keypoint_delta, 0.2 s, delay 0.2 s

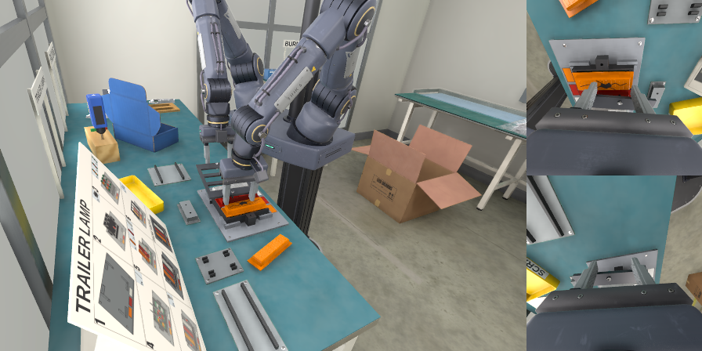R -100 445 835, 6 99 -15, 93 0 38, 62. L -20 444 643, -6 99 16, -93 0 -38, 62. Base. Camera 525, 5 50 87, 99 -10 0

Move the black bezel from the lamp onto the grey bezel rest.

R453499552493499510492500481 L412500545500499516509500489 B500500500
